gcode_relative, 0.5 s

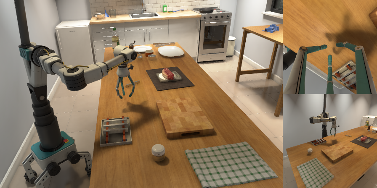R 380 -521 83, 0 2 -100, -38 -92 -2, 41, tips 0 -18 200, 27 16 200, -27 16 199. Base. Camera -413 -1569 783, 59 66 -47, 73 -68 -4

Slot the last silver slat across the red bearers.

G91 G1 X101.9 Y86.7 Z0.3 A0.3 B-0.3 C6.8 S40.7
